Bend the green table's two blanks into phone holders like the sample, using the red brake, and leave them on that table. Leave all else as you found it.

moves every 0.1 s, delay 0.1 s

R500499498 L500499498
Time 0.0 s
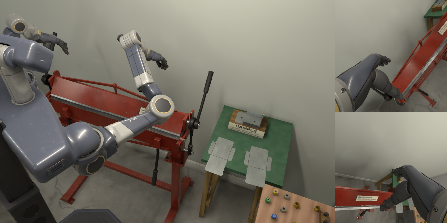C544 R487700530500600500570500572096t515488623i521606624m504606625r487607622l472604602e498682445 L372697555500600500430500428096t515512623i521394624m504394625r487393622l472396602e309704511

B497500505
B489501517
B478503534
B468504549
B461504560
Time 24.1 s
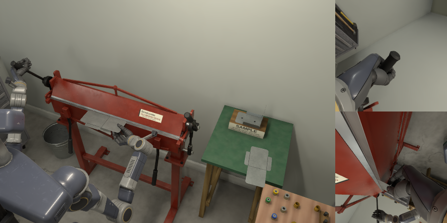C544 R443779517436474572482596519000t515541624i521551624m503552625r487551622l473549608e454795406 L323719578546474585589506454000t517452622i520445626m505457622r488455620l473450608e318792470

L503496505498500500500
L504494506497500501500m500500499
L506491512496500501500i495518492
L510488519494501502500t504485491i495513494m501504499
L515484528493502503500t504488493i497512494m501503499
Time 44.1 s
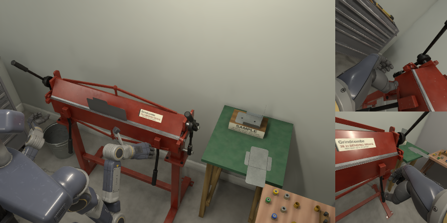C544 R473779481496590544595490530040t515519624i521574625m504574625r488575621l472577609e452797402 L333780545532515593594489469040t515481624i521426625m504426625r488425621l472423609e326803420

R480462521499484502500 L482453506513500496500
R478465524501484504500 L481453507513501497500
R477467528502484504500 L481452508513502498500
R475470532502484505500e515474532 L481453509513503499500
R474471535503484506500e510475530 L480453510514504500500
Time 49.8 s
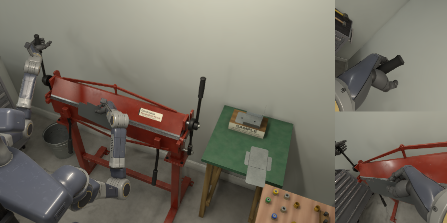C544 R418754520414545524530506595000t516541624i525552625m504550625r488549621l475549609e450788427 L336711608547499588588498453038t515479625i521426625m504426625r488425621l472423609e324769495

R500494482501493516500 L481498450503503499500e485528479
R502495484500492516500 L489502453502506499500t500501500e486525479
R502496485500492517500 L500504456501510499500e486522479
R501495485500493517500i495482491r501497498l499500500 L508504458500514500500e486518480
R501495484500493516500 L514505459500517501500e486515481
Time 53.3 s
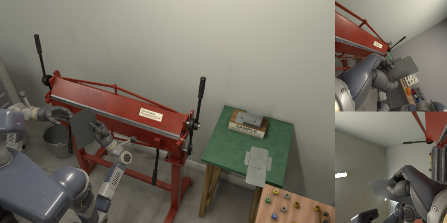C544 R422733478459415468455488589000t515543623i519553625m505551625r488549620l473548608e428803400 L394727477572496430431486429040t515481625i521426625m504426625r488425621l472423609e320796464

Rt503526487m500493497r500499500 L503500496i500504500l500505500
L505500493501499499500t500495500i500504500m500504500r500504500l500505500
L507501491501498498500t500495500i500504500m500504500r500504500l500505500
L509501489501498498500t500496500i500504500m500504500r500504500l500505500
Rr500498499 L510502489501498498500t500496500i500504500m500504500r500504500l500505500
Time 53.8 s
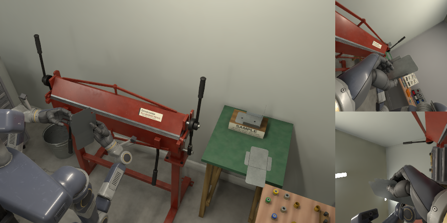C544 R422733478459415468455488589000t515543623i519553625m504551625r488549621l473548608e428803400 L398727473573495432432488428025t515473625i521432625m504432625r488432621l472431609e321797460

L510502489501497498500t500495500i500504500m500504500r500504500l501505500
L509502489502497498500i500504500m500504500r500504500l501505500
L509501489502498498500t500496500i500504500m500504500r500504500l500505500
L508501490501498498500t500495500i500504500m500504500r500504500l500505500
L505501492500498498500t500495500i500504500m500504500r500504500l500505500
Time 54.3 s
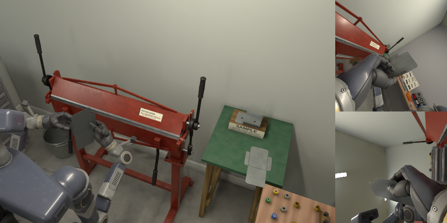C544 R422733478459415468455488589000t515543623i519553625m504550625r488548620l473548608e428803400 L403728468576494435435493425013t515466625i521438625m504439625r488438621l472439609e323800454

L503500495t500495500i500504500m500505500r500504500l500505500
Lt500495500i500504500m500505500r500504500l500505500
R500499499 L500500499t500495500i500504500m500505500r500504500l500505500
Li500504500m500505500r500504500
Lt500500499i500505500m500505500r500504500
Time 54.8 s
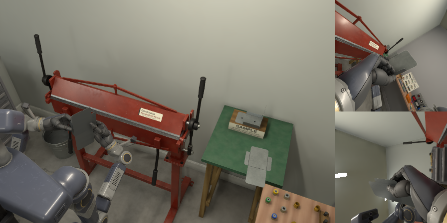C544 R422733478459415468455488589000t515543623i519553625m504550625r488548620l473548608e428803400 L404729467576493436435493424000t515461625i521444625m504446625r488445621l472447609e324801452

Rt502526487 Li500505500r500504500
Lt500492498i500502499m500501499r500505500l500502500
Lt502479493i500507497m500503498
Lt503469486i499512494m500506496r500504498
Lt504467483i499514493m500508495r501506497
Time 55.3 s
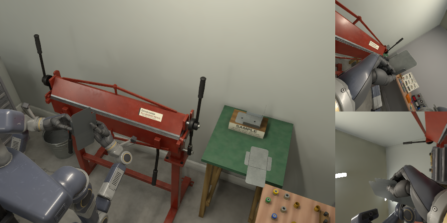C544 R422733478459415468455488589000t515543623i519553625m504550625r488548620l473548608e428803400 L404729467576493436435493424000t515458624i521448625m504448625r487447623l472449609e324801452

Lt504468484i499515493m501509495r501507497l500501500
R499499499t501520491i501484493m500495498 Lt504469484
R499500499t500507497i501495498m500498499r500499500 L500501500
R500501500t500499500i500501500m500501500r500501500l500501500 L500502501
R500501501t500498500i499502500m500502500r500502500l500502500 L501502501
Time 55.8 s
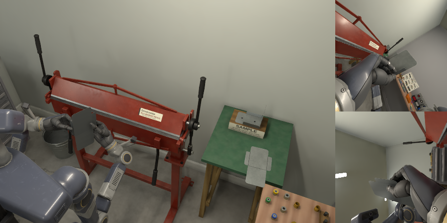C544 R422734478459415468455488589000t515541623i519554625m504551626r488548620l473548608e428803400 L404729467576493436435493424000t516458624i526449625m505448625r487448622l472450609e324801451

R500501501t500497500i499503500m500503500r500504500l500504500 L501502501
R500502501t500497500i499504500m500504500r500505500l499505500 L500502501i494516492r501506497
R500503501t500488501i501511500m500511500r500516501l499514501 L499501501
R501505501t500481501i502515500m500516500r500519501l499522501 L500501501i496518491m499507497r501503499
R503507502i502514500m500512499 L500502501
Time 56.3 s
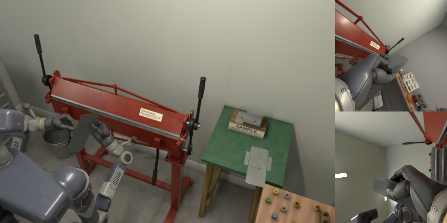C544 R422736479459415468455488589021t515529624i519566625m504563626r488564621l472565609e428803401 L404731469576493436435493424000t519455623i519444626m505452623r488455619l472450609e324801450

R506512505i502508500m500511500r500510500l500511500 L500502501t499473486i501523489m500503499
R509518507r500506500l500505500 L500502501
R510521508m500504500 L500502501t496474486m501505497r500501499
R511520508500501499500 L500502501501500500500
R514515506499504498500 L501504500503499501500t496475487
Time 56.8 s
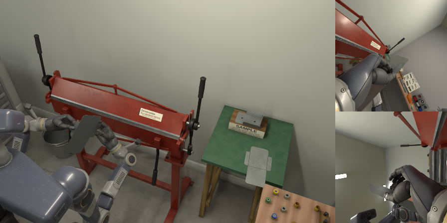C544 R427745483459415468456488589040t515520624i521574625m504574625r488575621l472576609e430802404 L405732470576494436435493424000t520454623i520444626m504451624r488455619l472450609e324801449

R518509504497507497500 L501506500505498502500
R522501500495510496500 L502512500510497503500
R526494498494513495500 L503517501514495505500t495475487m500504498r500499501
R528490496493514493500 L503520502516494506500
R530488496492515493500 L503522502517494507500
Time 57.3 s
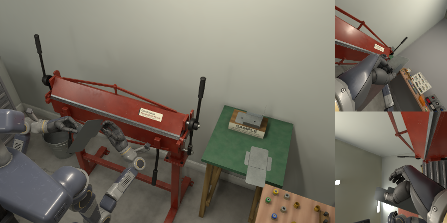C544 R440746485446417486474500597040t515519624i521574625m504574625r488575621l472576609e431802402 L406741471581512442441504419000t519454623i520444626m504451624r488454620l472450609e324802445

R530488496492516493500 L503522502517495507500t494475487
R529488495493516493500 L504521502517495507500
R529488495493516493500 L504520503516494507500
R529487495493516493500 L503519505516494508500
R528487495492515493500 L503517506515495509500t493476487i499524488r500501500
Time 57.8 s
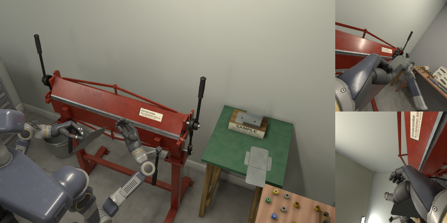C544 R456740484435425515505516599040t515519624i521574625m504574625r488575621l472576609e432802401 L408754474582540459448522417000t519454623i520444626m504450624r488454620l472450609e324803437

R528487496492515493500 L503515507515495509500
R528487496493516493500 L503513509514495510500
R527487496493516493500 L503511510514495511500
R527487496493516494500 L502510511513495512500t492475487i498523489m501506497r500502499
R527487497493515493500 L502509513513495512500e499497523
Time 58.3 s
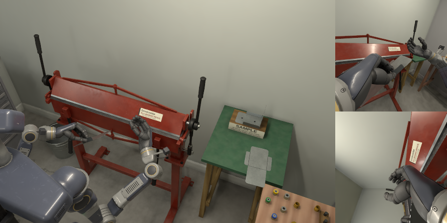C544 R472733483436438545536527589040t515520624i521574625m504574625r488575621l472576609e437801403 L410762480574564480450533420000t519455623i521444626m504450625r488454621l472450609e324803441

R527488498492515493500 L502507514512495513500e499495529
R527488499492516493500 L502505516512494514500t492476487i500524488
R526487500493516493500 L502505516512495514500
R526487501493516493500 L502505516511495514500
R526488502493516493500 L503506515511495514500
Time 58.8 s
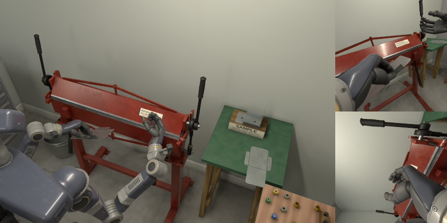C544 R487728484446455571564532570040t515520624i521574625m504574625r488575621l472576609e446798408 L411767490555583502448537423000t518455623i520444626m504450625r488455620l472450609e326799457

R526489503492515493500e519492506 L503506515512494514500t491476487
R525488504492515493500 L503506515511495514500
R525488504493516493500 L502505514510495513500
R525488505493516493500 L501503510508496509500
R525489505492516493500 L500501506505498505500t490476487r501503498
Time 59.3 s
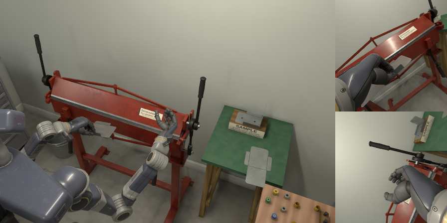C544 R503722488465473590585530543040t515520624i521574625m504574625r488575621l472576609e456793412 L412771499533592523446538425000t518455623i520444626m504449625r488454621l472450609e331794467

R524489505492516493500 L500500503503499503500
R524488506493516493500
R525488506493516493500
R525489506492516493500
R525489506492516493500
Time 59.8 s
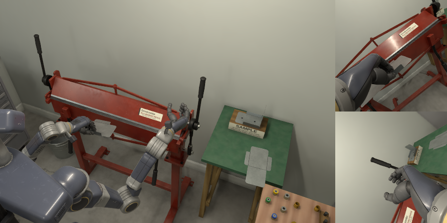C544 R518717492491490599597521511040t515520624i521574625m504574625r488575621l472576609e463786419 L412771500530592525446538425000t518455623i520444626m504449625r488454620l472450609e331794468

R525489506492516493500
R524489506493516493500
R524489507493516493500 Lr501504498
R523490509493515494500
R522492512494513495500
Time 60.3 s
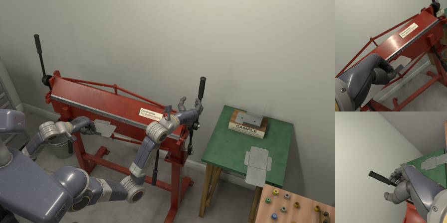C544 R533712496519503598598508480040t515520624i521574625m504574625r488575621l472576609e468778426 L412771500530592525446538425000t518455623i520444626m504449625r488454620l472450609e331794468

R519494517496510496500e506486511
R516496521497507497500
R514498525498504498500
R511500527499502499500
R507501522
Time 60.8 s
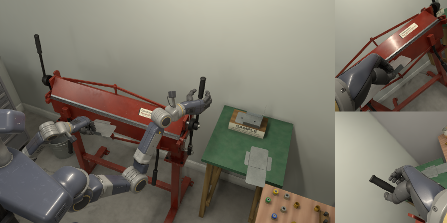C544 R543711509531508595595502469040t515520624i521574625m504574625r488575621l472576609e470770433 L412771500530592525446538425000t518455623i520444626m504449625r488454620l472450609e331794468

R503500514
R501499505
hold
R499499499
hold
Lt490477488m500506496r501505497
hold
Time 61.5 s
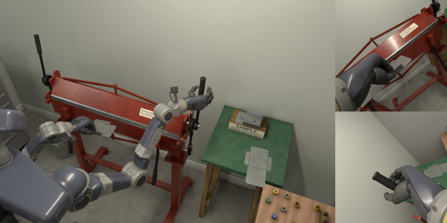C544 R545712513531508595595502469040t515520624i521574625m504574625r488575621l472576609e470768434 L412771500530592525446538425000t518455623i520444626m504449625r488454620l472450609e331794468

R500499503t500506500i500495500m500495500r500495500l500495500 L499499500501501500500
R503499511 L500500501502503500500
R503500513t500505500i500495500m500495500r500496500l500495500 L501501504504505500500
Rt500504500i500495500m500495500r500496500l500495500 L502501508506507500500
Rt500504500i500495500m500495500r500496500l500495500 L503501511506507500500
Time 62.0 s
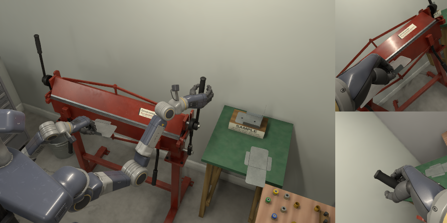C544 R546712517531508595595502469028t515525624i521568625m504569625r488570621l472571609e470766436 L413772501532591527442541430000t517455624i520444626m504450625r488455620l472450609e329795467

Rt500504500i500495500m500495500r500496500l500495500 L504502512504505500500
Rt500504500i500495500m500495500r500496500l500494500 L505502513503503499500
Rt500504500i500495500m500495500r500496500l500494500 L505502515
Rt500504500i500495500m500495500r500496500l500494500 L505501515
Rt500504500i500494500m500495500r500496500l500494500 L506500515
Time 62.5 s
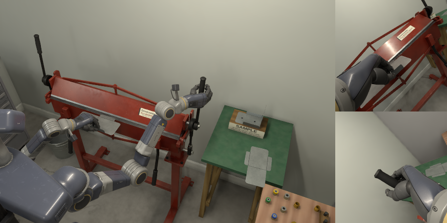C544 R546712517531508595595502469014t515532624i521560626m504560625r488563621l472561609e470766436 L416774509534589529437545436000t517455624i520444626m504450625r488455620l472450609e327794468

Rt500505500i500494500m500495500r500496500l500494500 L505499512e500493511
Rt500505500i500494500m500495500r500496500l501494500 L503499507e499494508
Rt500505500i500495500m500495500r500496500 L500498504e500497504
Rt500505500m500496500r500495500 Le501499501
Rt500505500m500497500r500495500 L499499500
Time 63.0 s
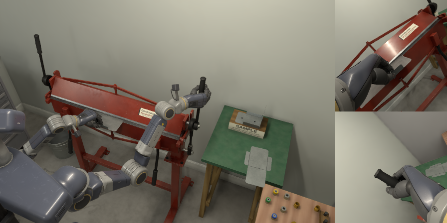C544 R546712517531508595595502469000t515539625i521553626m504553626r488557621l473553610e470766436 L418774514534589529438545436000t517455624i520444626m504450625r488455620l472450609e327792471

Rt500506498i500493498m500499499r500491500l500496500
Rt502518492i499487494m500496497 L499499499t490476487i499524487m501505497
Rt504529485i498480491m501494496
R498498499t504529485i498481491m501494497
Rt504525487l501498499 Li498522489
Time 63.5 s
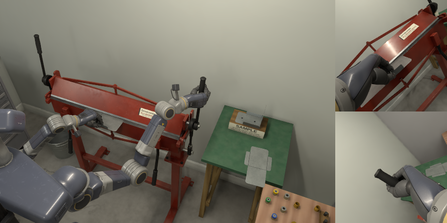C544 R546712517531508595595502469000t515544623i521551626m505549624r488547621l473550610e470766436 L418774514534589529438545436000t518455624i521445625m505449625r488455620l472450609e327792471

Ri498480491 L498498499
Ri499480490 Li498521490m500505498
Rl500499499 L499498499
Rm500495497 Li497523489
Ri498481491
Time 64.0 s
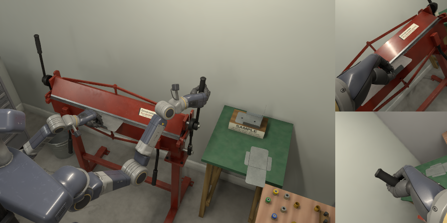C544 R546712517531508595595501469000t515545622i521551625m505549624r488547621l473548609e470766436 L418774514534589529438545436000t517456624i521444626m505449625r488454620l472450609e327792471

L499499499500499500500
Rt505524488l499500500 L499499499500498499500
Ri498479490 L499499498500497499500
L499499498500497499500
hold
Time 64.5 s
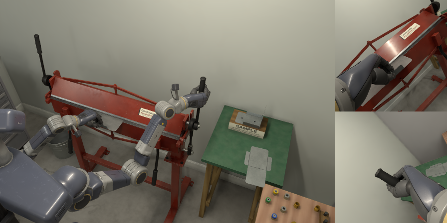C544 R546712517531508595595501469000t515545622i521551626m505548623r488547621l472549609e470766436 L418774514534589530440545434000t517456624i521445626m505449625r488454620l472450609e328793470

R499498497i497480490 L499499499501499500500
Rl501499500
Rt504523488
R499498496
R496497489502501499500
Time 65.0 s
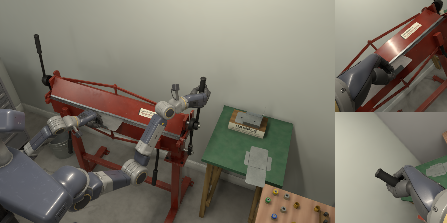C544 R546712517531508595595502469000t515545622i522551625m505548623r488547621l473549609e470766436 L418774514534589531441545433000t517456624i521445626m505449625r488454620l472450609e328793470

R493496481503501498500
R488496470505500497500t504525487i497481492
R483496459507501496500e493527480 L498498497500501500500
R481499454509501495500
R481503455509501495500i496478490
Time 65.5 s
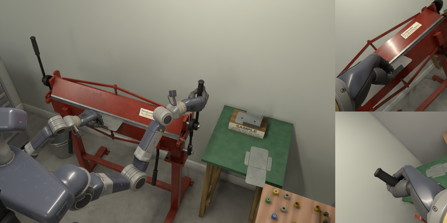C544 R542712508531499595595499469000t516544622i523554627m505547623r488547621l472550609e467776429 L419774515533589530440544433000t517456624i521445626m505449625r488454620l472450609e328793470

R481507457509501495500 L498498499
R482509459509501496500i497481491
R484511463508501497500i497483492r501496498
R486512467506501497500l502494498
R489513471505501498500 Lt491475487i498524488r501506496
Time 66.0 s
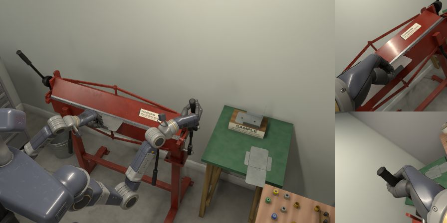C544 R534716489530481593595495468000t515544622i518552626m505547623r488547622l471554611e456790417 L418774514534589530440544433000t517456624i521445626m505449625r488454620l472450609e328793470

R490512475505501499500r501497498l503492497
R492510480504500499500
R493509484503500500500 L499498499501500500500
R495509485i502480491l501493498
R495508486500501502500r500496498
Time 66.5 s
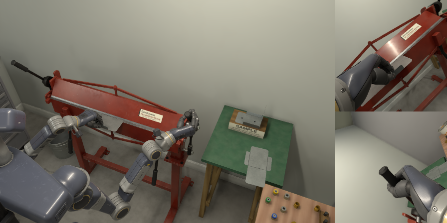C544 R531720482529472591594493467000t515544622i518553626m505547623r488549622l472556611e450795412 L418774514533589530440544433000t517456624i521445626m505450625r488455620l472450609e328793470

R495508487
Li498523488r502507496
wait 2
R497505490t501513494i500489496m500498499r501497499l501495499 Lt495487495i500512495m500502499r501503498
R498504493499501504500t500501500i500499500m500499500r500499500l500499500 Lt501500500i501500500m500501500r499500500
R499502495t500499500i500501500m500502500r500501500l500502500 L498496498t500501500i500499500m500498500r500498500l500498500
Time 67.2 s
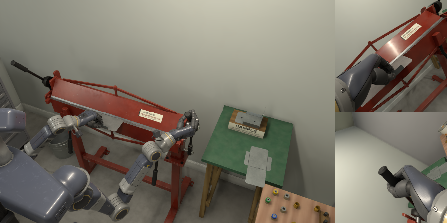C544 R531720482529472591594492467000t517544622i520554626m505547623r487551623l472557612e450795412 L418774514534589530440545433000t517457624i521445626m505449625r488454620l472450609e328793470

R500501497t500498500i499503500m500503500r500503500l501500499 L497493497t499502500i500498500m500497500r500497500l500497500
R500500498499500502500t499498499i499506500m500505500r500504500l502500499 L496489495t499503499i500498499m500496499r500496500l500495500
R500499500t499492500i500510499m500511501r500511499l500511499 L494487494t499508500i500493499m500492500r500492500l499489500
Rt498480501i500514500m500520502r500517499l499524497 L493488494499498500500t499516500i500486499m500486499r500483501l500481500
Rt499478501i501514499m500516502r501517499l500517498 L492492496497496499500t499519501i500485500m500484500r500481501l500482500
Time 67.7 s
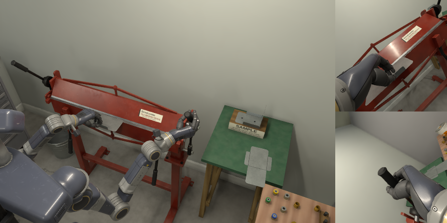C544 R531720482531474592594495467009t516535623i520563626m505556623r486561623l473565611e450795413 L416769513534589530441545433009t517464624i521437625m504441625r487446620l471441609e329791473

R498500497t499488501m499514501r501511499l500507499 L490498498495493497500t499514500i500491500m500487500r501487501
R496501491e500503492 L489504499494489496500r500490500l501493500
R494504482i501501500r500501500 L488509499492487496500r500494500
R492507475 L487511499491485495500
R489509473 L486513500490485495500
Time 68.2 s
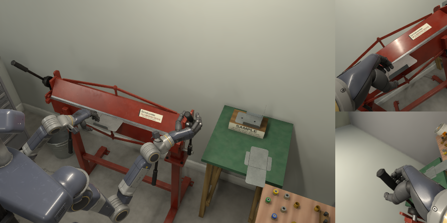C544 R529722477531474592594495467040t515519624i521575625m504574625r487575622l473578610e448797408 L411771512534590526457539419039t516480624i521426625m504426625r487426621l472423609e330794468

R487512474499501501500 L487513501490485495500
R486519480498503503500 L487514501491485495500
R484528488498505505500l500499500 L486516500490484495500
R482538498497506507500 L487520501489484496500i499504500
R481544503496507508500 L488516501490485495500i500504500
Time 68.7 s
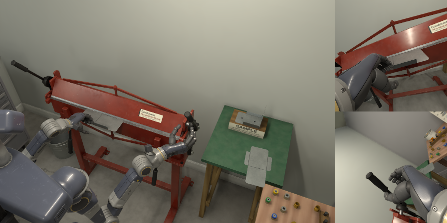C544 R522733467537479590593500462040t515519624i521575625m504574625r487575622l473577610e434803399 L404778512537591520487526404040t515480624i521424625m504425625r487425621l473423609e330797462

R480546505495508509500 L487514500490485495500i500501500
R479546506495509509500 L486517501489484495500
R479546507494508508500 L486515502490485495500m499499500
R480546505494506508500 L485514502492485495500
R482546505493504508500 L484516503493485495500
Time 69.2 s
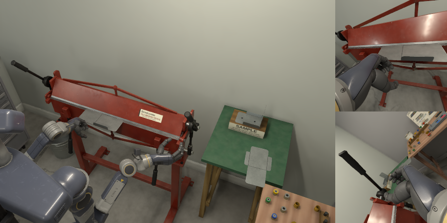C544 R512760470552495585585510448040t515519624i521574625m504574625r487575622l473577610e423804388 L397786513541590515518508402039t515481624i521426625m504425625r487425621l473423609e330799456

R482546506491502508500 L482519504495485494500
R482547507490501507500 L479522507496484494500
R483546507489499506500 L478525509498484495500
R484546507488497506500 L476527511500485495500
R485546506487496506500 L474530513501485494500
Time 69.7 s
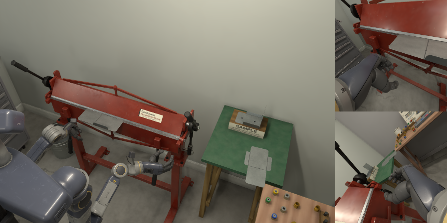C544 R502786473553518583583511445040t515519624i521574625m504574625r487575622l473577610e420803381 L386798517545587521546498411039t515481624i521426625m504425625r487425621l473423609e326803442

R484545507486494505500 L471532515503484494500
R485545508485492505500 L470534516504484495500
R486545508485491506500 L469536518505484495500
R486545508485491505500 L468538519506484495500
R486545508485491505500 L468539519507484496500
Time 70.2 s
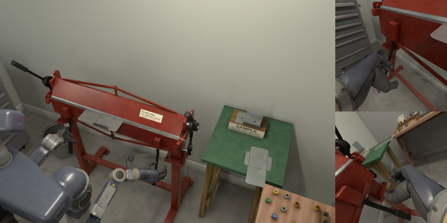C544 R494813477539545580589505454040t515519624i521574625m504574625r487575622l473577610e419803379 L370817527545580540570497428039t515481624i521426625m504425625r487425621l473423609e324803424

R487544508486492505500 L469538520507484496500
R489542511487493504500 L473537521506486496500
R491539513489493504500 L479535520505488496500
R495535515492495503500 L487532521504490497500
R499531517494497502500 L494529521503493498500
